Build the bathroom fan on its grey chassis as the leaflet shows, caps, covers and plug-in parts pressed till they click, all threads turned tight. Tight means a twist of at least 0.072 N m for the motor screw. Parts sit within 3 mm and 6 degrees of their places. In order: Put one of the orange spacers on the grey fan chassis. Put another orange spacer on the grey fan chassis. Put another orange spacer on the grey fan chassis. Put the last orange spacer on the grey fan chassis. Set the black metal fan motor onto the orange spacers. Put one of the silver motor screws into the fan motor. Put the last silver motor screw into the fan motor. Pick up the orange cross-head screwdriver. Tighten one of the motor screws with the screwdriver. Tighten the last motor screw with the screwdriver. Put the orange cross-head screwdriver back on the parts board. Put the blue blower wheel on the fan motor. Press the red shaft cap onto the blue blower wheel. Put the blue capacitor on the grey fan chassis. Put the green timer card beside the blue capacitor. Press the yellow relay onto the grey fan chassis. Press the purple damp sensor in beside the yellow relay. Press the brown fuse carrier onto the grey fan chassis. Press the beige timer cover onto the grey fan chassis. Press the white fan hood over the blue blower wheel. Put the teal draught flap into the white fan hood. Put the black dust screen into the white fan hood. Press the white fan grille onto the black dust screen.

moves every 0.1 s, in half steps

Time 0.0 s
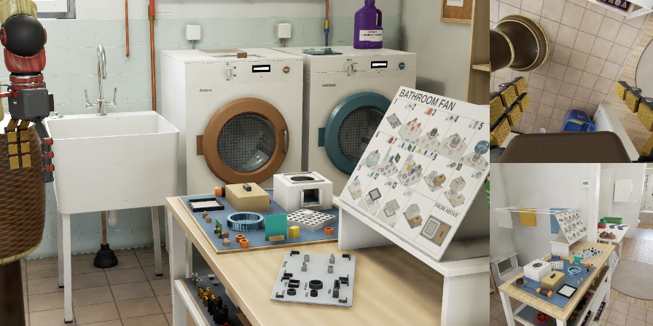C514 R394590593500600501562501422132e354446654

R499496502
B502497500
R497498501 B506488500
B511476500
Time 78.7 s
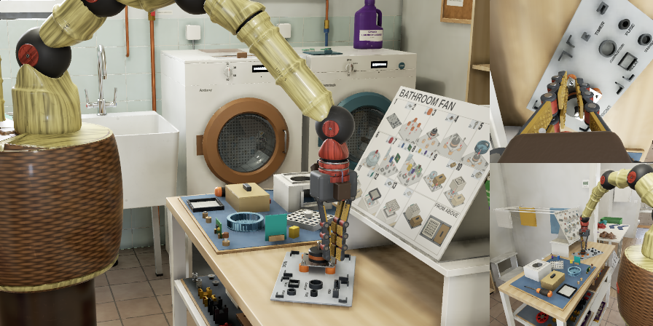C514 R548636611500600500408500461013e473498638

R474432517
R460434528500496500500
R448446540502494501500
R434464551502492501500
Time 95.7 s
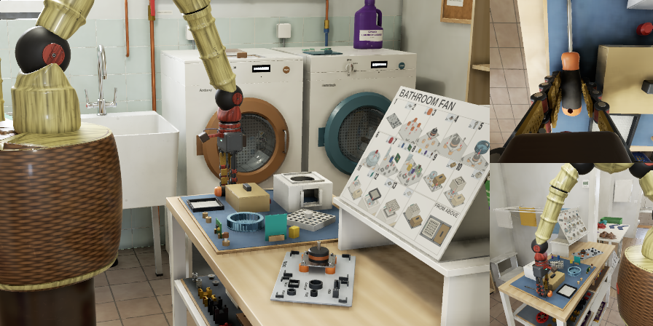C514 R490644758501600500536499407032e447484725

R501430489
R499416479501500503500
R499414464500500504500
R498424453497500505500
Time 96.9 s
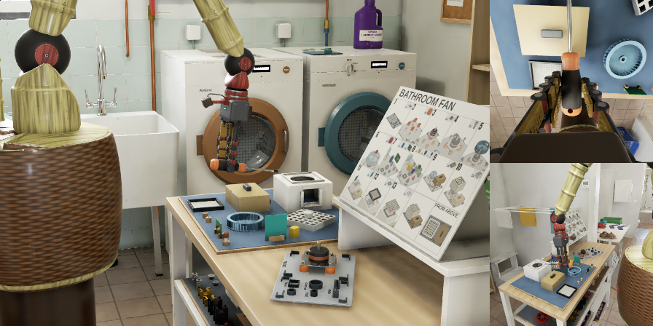C514 R489615716487599496538501407032e443460697

R506490385493498510500
R506488385493500510500
R506490385493500510500
R507490386493498510500
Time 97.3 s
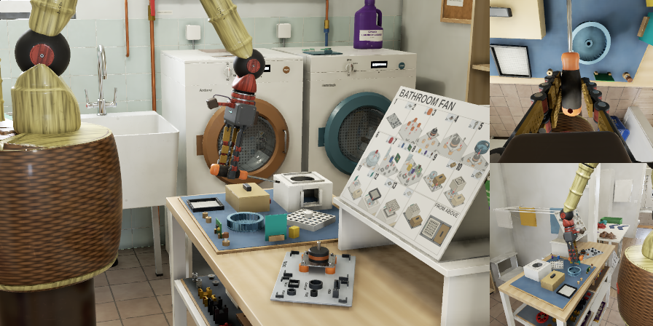C514 R490613693480598493538501408032e446459685

R509490387493498510500
R511488388493498510500
R511488388493498510500
R513488389492498507500
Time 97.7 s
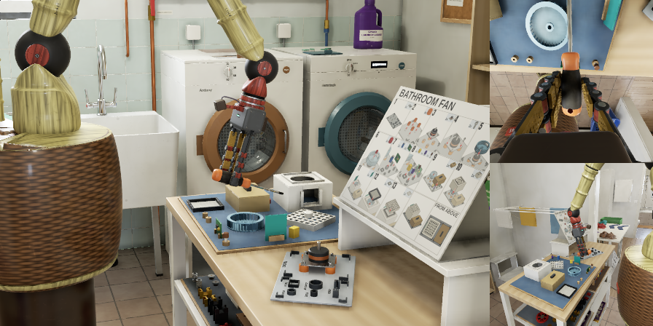C514 R493611670472596490539502408032e450460674

R515490388492498507500
R517490389493498510500
R517490389493498510500
R519490390493498510500
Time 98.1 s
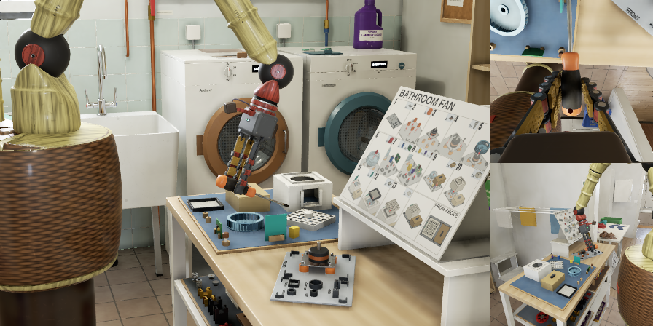C514 R496610647466593486540501408032e454464663

R519488390493498510500
R522488389493496510500
R524488389491496509500
R524490389491498509500
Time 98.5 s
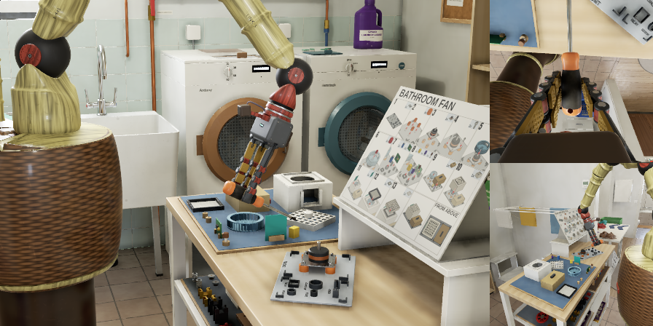C514 R501608624459590483541501409032e459469652

R525488390492498507500
R527490391494498508500
R529492392493498510500
R528498394493498510500
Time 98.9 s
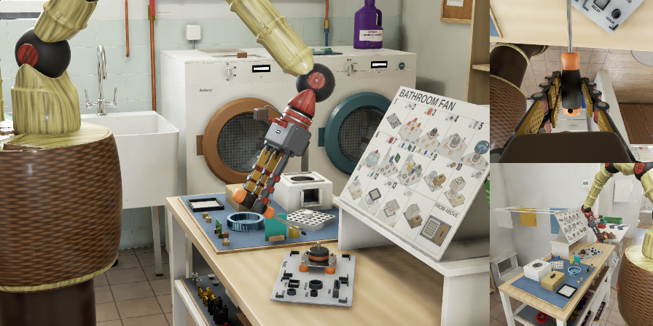C514 R507606601453586479542501409032e464478642

R527510405494498508500
R524524416495496506500
R519542436494496504500
R512554455495498502500
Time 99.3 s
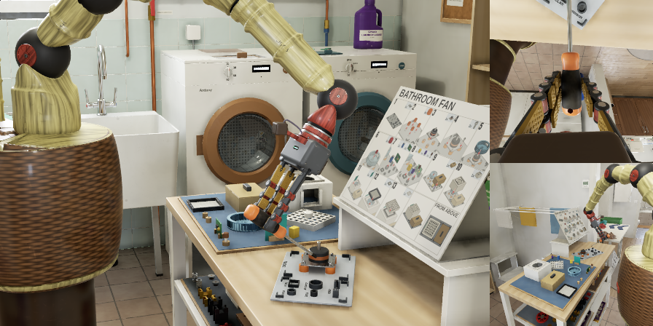C514 R512611583448582477543501410032e470491633

R505552476
R500542491
R498522499
hold
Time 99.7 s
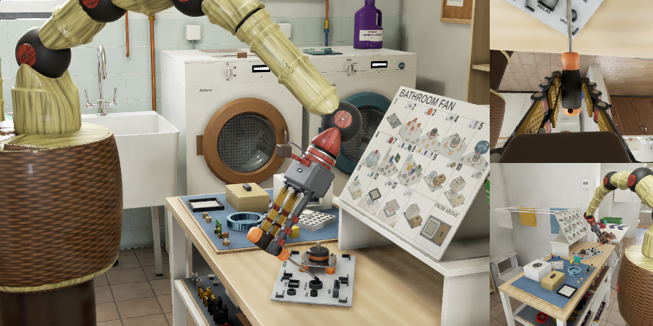C514 R513621580448582475543500410032e473499631

R497498501
R497498501
hold
hold
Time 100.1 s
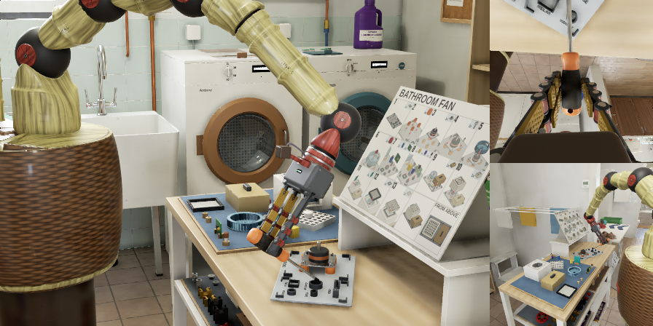C514 R513621580448582475543500410032e473499631

R496496503
hold
hold
hold
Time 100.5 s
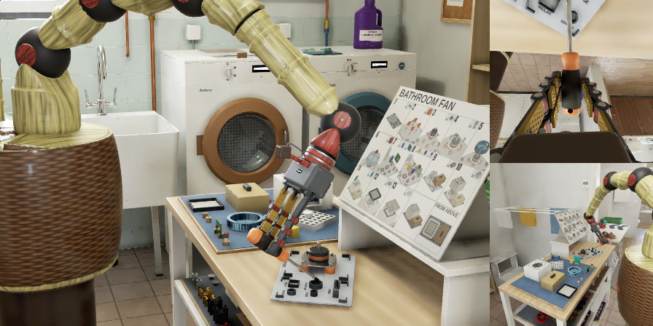C514 R513621580448582475543500410032e473499631

R495502502500500500506
R493510506
R493514506
R497510507501500498500
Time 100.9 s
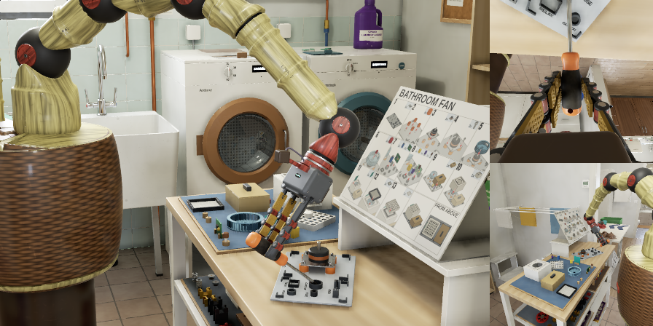C514 R512624581448582475543500410032e473500631

R506494507504500491500
R514476509507500486505
R520466509509500482500
R521468512509500482500
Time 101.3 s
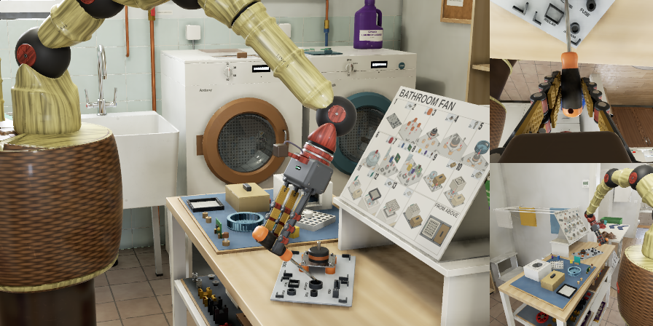C514 R516620583456587479543500410033e471495631

R521470512509500482500
R523472513510500483500
R524474514510500483500
R526476515510498483500
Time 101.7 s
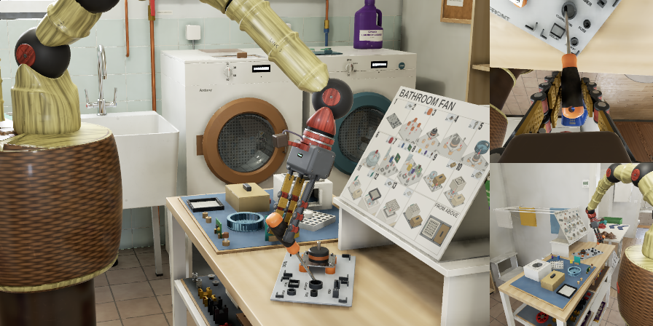C514 R521615585467593484543500410032e468488632

R526476515510498483500
R524478514510500483500
R526480515510500483500
R528482515510500483500
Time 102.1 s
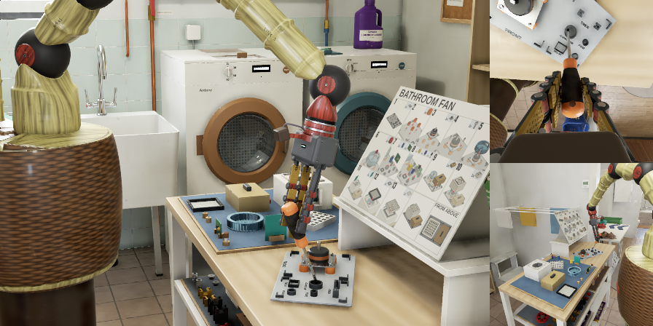C514 R527612588479597490543500410031e465483632

R530484516509500482500
R528486515509500482500
R530490516509500482500
R531492515509500480500
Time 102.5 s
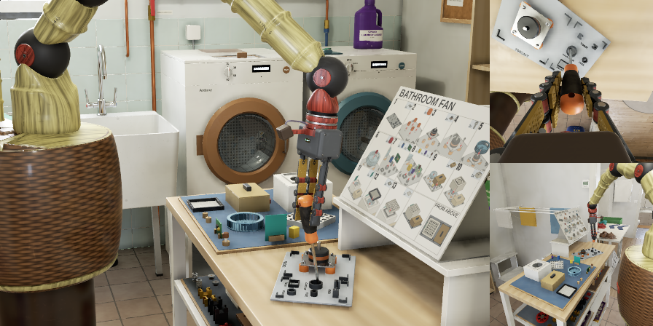C514 R534609592490599496543501410031e463481632

R531494515509500482500
R526496515509500482500
R515498510
hold
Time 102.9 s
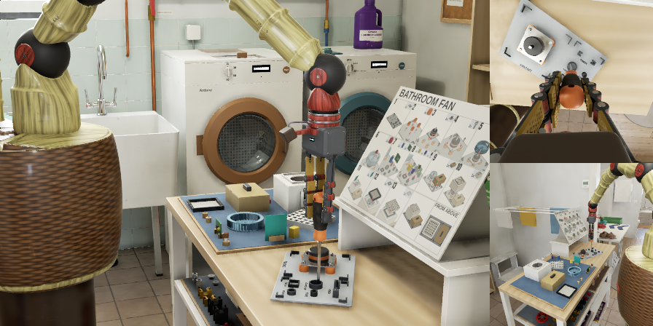C514 R540609594499600500544501410031e462479631

hold
R496500500501500498490
hold
hold
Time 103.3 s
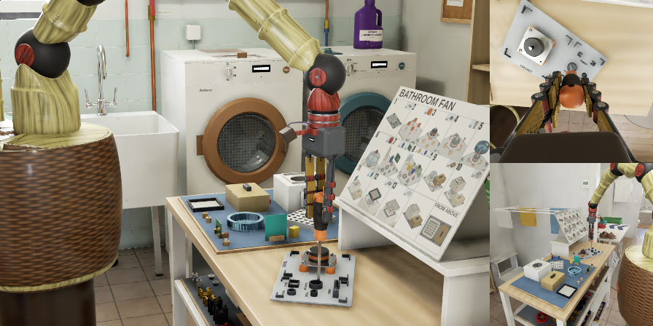C514 R540609594500600501544501410031e462479631

hold
hold
hold
R495484502
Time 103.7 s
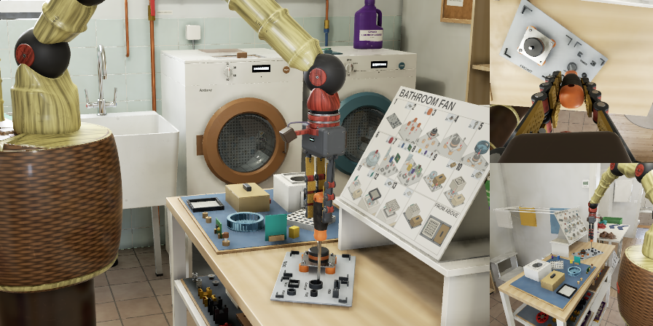C514 R540609594500600501544501410031e462479631

R496468505
R503452517501490498500
R509450528501480498500
R510458536500472500500
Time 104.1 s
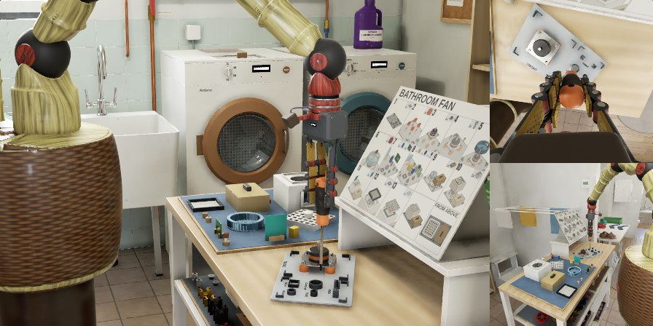C514 R541601598501600501552500414031e460475634

R512468539499468502500
R513474537500464500500
R513478537500464500500
R511478538500464500500
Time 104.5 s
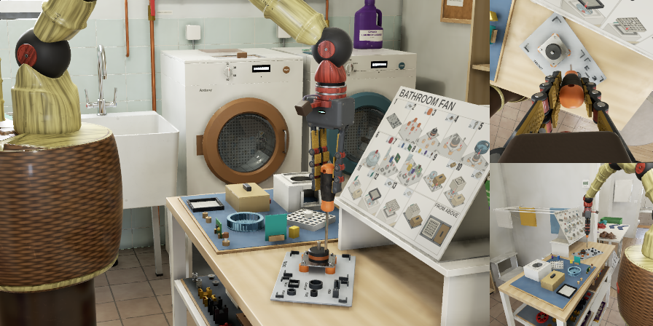C514 R545596606500600501572501430031e460472638

R511480538500466500500
R511486534500474500500
R507494528500484500500
R503498517
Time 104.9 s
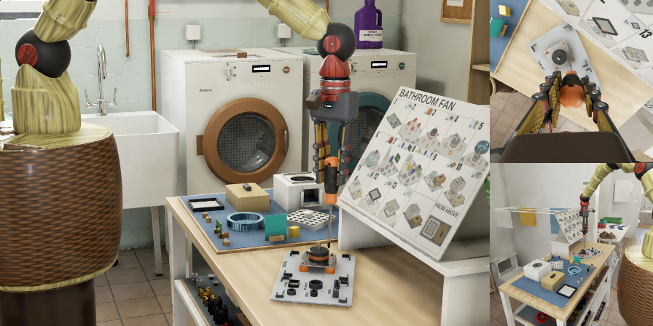C514 R547595612500600500582501443031e461472642

R499498506501498498500
hold
hold
hold
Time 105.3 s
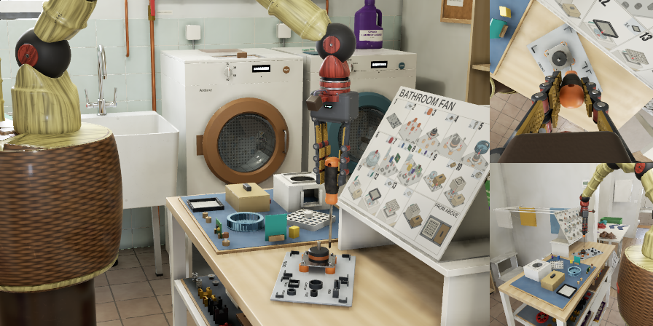C514 R547595612500600501582500443031e461472642

hold
R497510501498500499500
R498524499
R498534499
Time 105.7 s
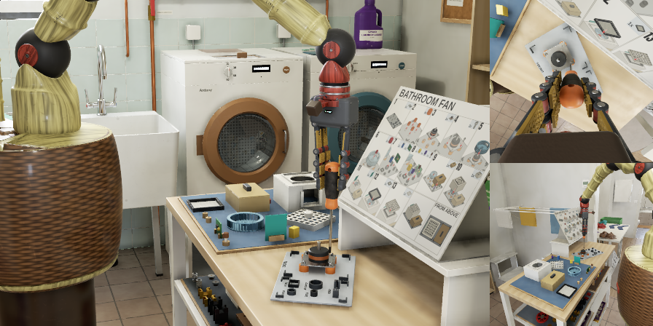C514 R547598612500600500583500444031e462473642

R498530499500500500500
R498522499
R498512499500506500500
R498504499500542500500
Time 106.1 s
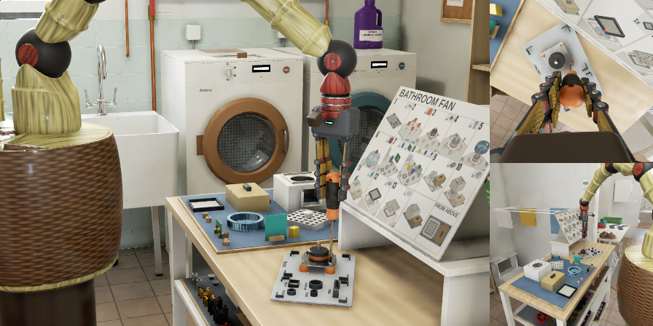C514 R548603612500600500580500440031e464476642

R496500500500582500500
R496500500500602500500
R495500497502604501500
R492500498503606499500
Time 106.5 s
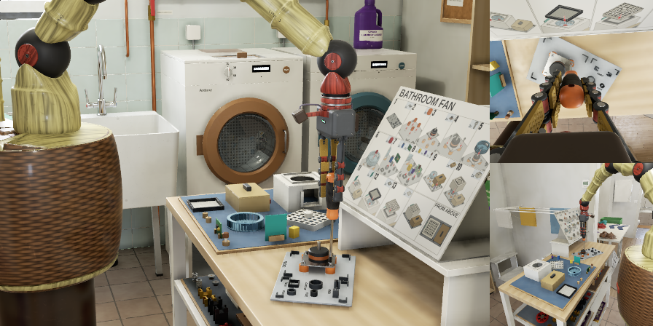C514 R548603612500600500521500402031e464477641

R492500498503606499500
R493498501500606500500
R493498501502606501500
R493498501502606501500
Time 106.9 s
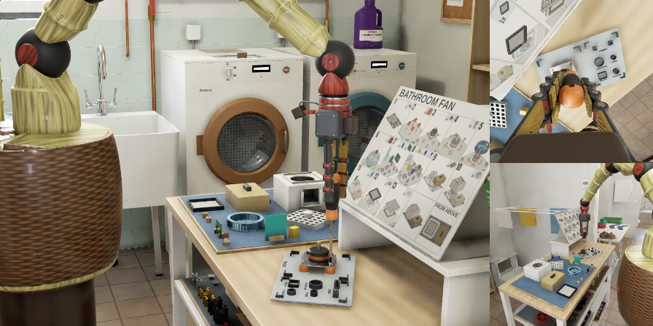C514 R547603611501600499447500415031e464476641

R495498502502604501500
R495498502502604501500
R495498502502606501500
R492498503503606499500
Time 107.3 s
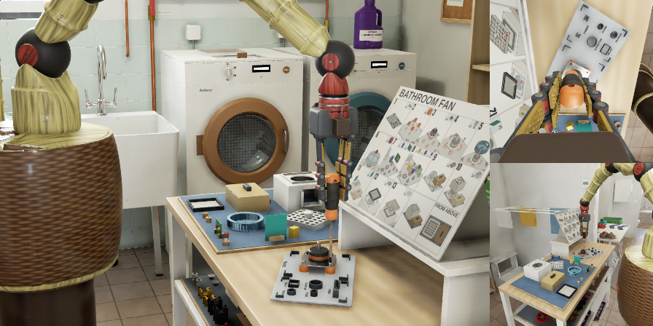C514 R547603611500600499403500475031e464476642

R492498503503606499500
R492498503503604499500
R497498501504604502500
R497498501504606502500
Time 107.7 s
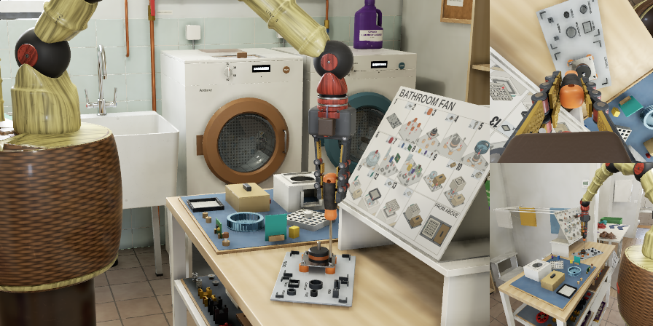C514 R547603612500600500413500549031e463476642

R497498505502606501500
R493498506501606498500
R495498506501598498500
R495498502503562499500
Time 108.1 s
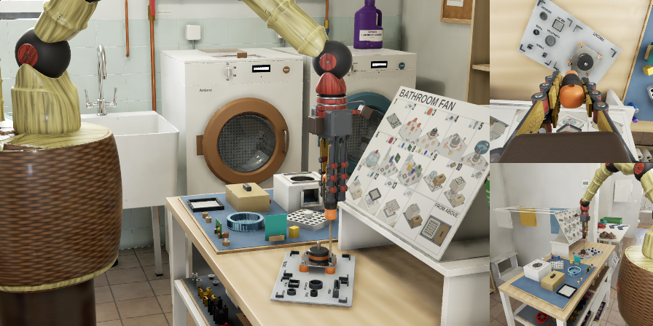C514 R546604612501600499466501594031e463475642

R498498499504524502500
hold
hold
R496492503500500500500
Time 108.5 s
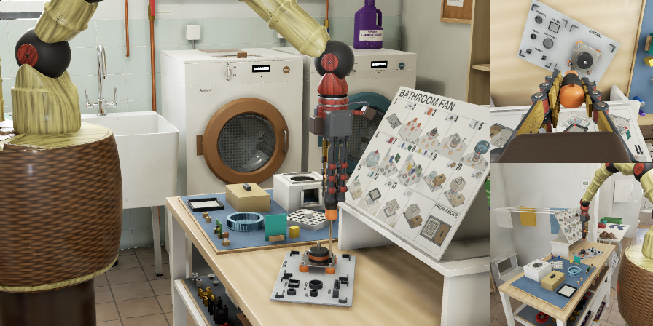C514 R546604612500600500471500596031e464476642

R496486503500492500500
R496484503500454500500
R497488496502412501500
R495494496500390500500
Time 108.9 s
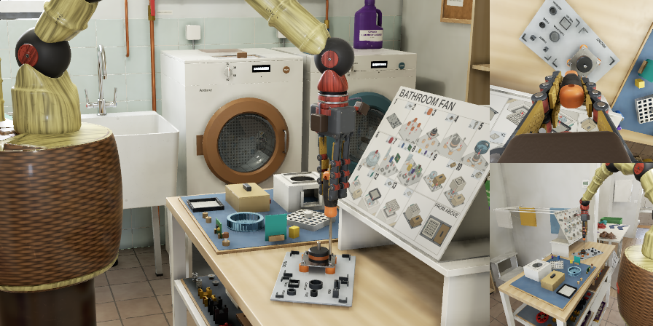C514 R546602612500600500434500575031e463475642

R497496496500386500500
R498496499498386499500
R497494501498386499500
R499494497500386500500
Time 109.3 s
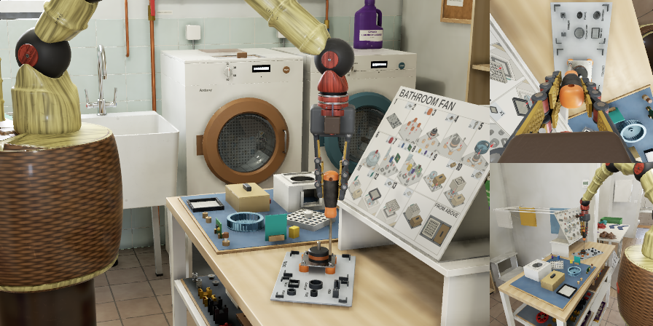C514 R546602612500600500400500503031e463475642

R499494497500386500500
R499496497500386500500
R499496502498386499500
R499496502498386499500
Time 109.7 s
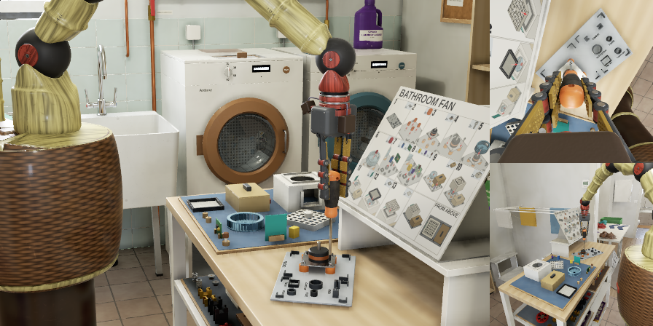C514 R547602611500600500430500429031e463475641

R497496501498384499500
R498496499500384500500
R500494500500386500500
R500496500500386500500
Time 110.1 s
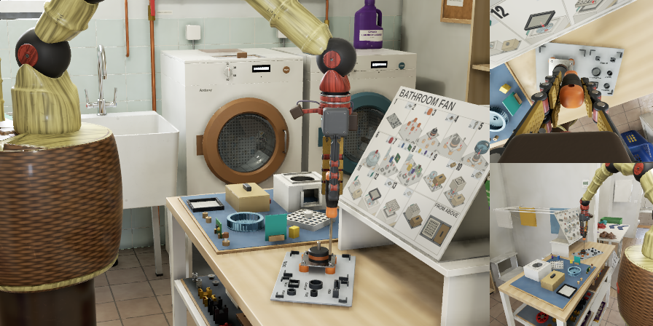C514 R548602611500600500506500400031e464476641

R498496504498386499500
R496496505498386499500
R496494505498384499500
R496496505498384499500
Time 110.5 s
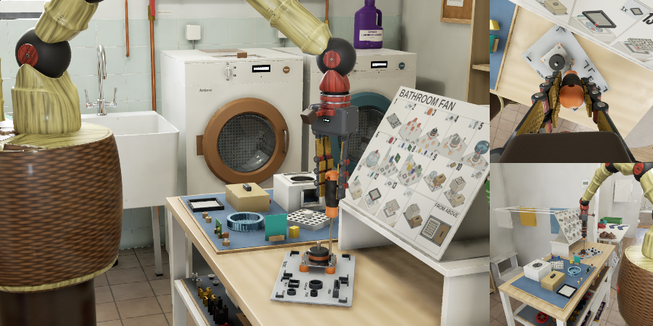C514 R547602612500600500578500437031e464475642

R497496501500386500500
R497496501500386500500
R497494501500386500500
R494496504498386499500
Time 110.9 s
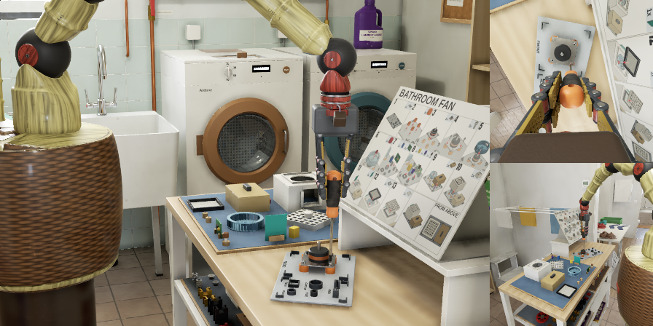C514 R547602612500600500599500514031e464476642

R494496504498392499500
R494502504498430499500
R497508501500480500500
R497506501500542500500
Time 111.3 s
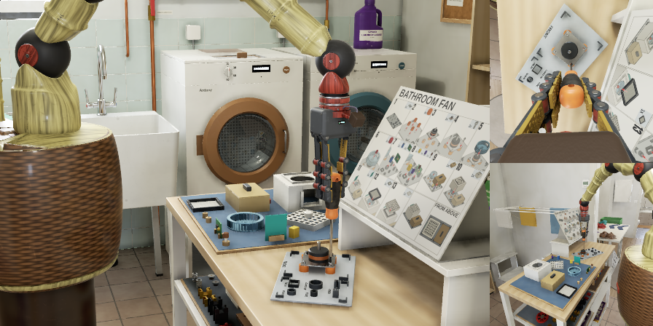C514 R547603613500600499587500549031e464476642

R496502498503588499500
R497502496503612499500
R497500496503616499500
R497500501500616500500
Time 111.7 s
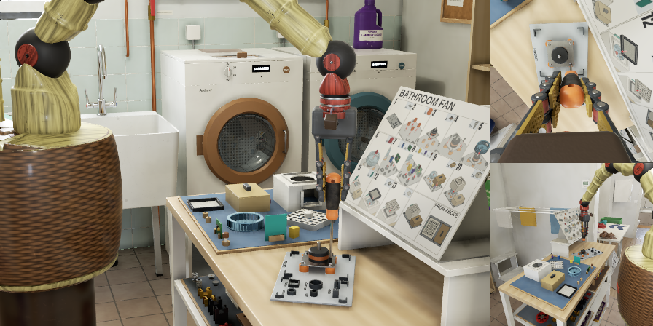C514 R548604612500600500596500473031e464476642

R496500500500616500500
R496500498502616501500
R495500497503616499500
R496500498502616501500
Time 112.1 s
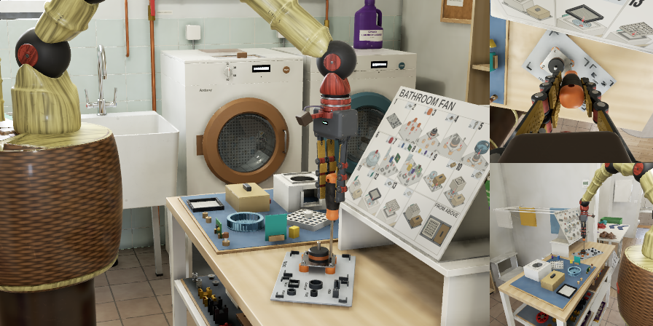C514 R548604612500600500545500411031e464477641

R495500497502616501500
R494500499502616501500
R491500500501616498500
R492500503500616500500
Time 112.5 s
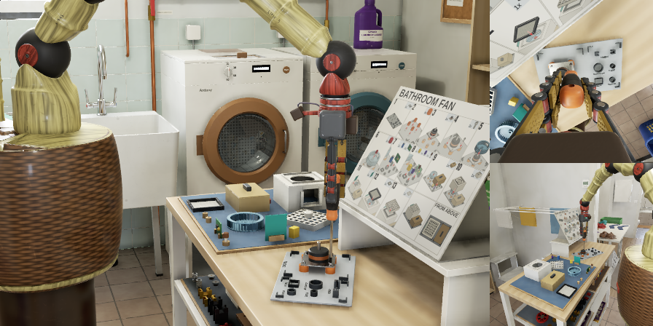C514 R547604611501600500465500406031e464476641

R493500501502616501500
R495500502502614501500
R491498500503614499500
R491498500503614499500
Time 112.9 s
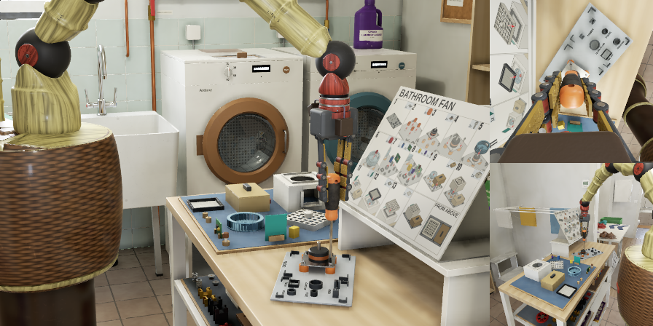C514 R547604611500600500407500463031e464476641

R492498503503616499500
R494498504502616501500
R496498505502614501500
R496498505502614501500
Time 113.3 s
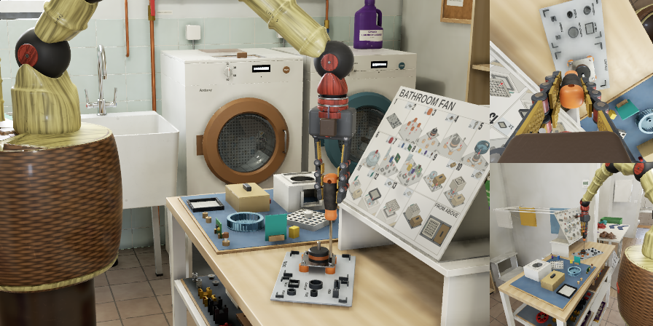C514 R546604612500600499410501543031e463476642

R494498504503614499500
R496498505503614499500
R496498503503608499500
R498498504502570501500
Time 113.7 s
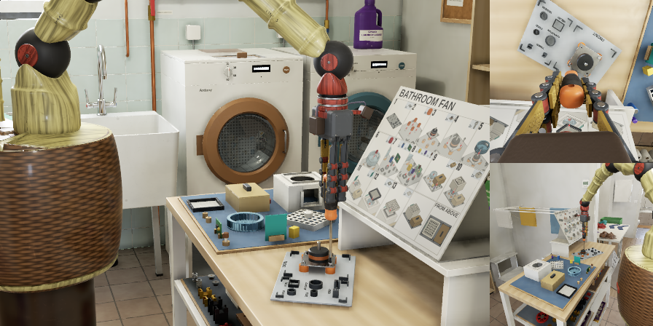C514 R546604612500600499467501594031e463476642

hold
hold
hold
R496492500503500499500
R494486499503494499500
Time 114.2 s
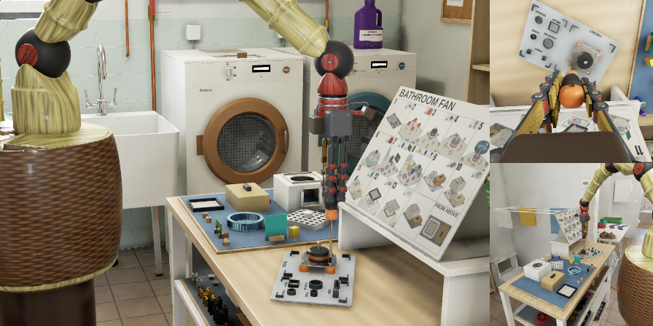C514 R546604612500600499471501596031e463476642

R496486498502454501500
R496490500500412500500
R496496498500390500500
R499494497500386500500
